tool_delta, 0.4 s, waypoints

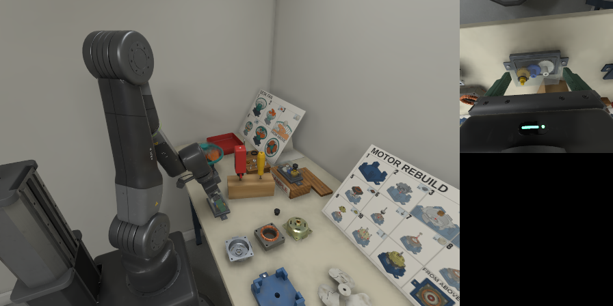R -65 605 650, 29 95 12, -39 0 92, 110. Base. Camera 649, -1 52 85, 100 2 0

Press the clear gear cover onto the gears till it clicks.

R500500501500500500460 B500500500
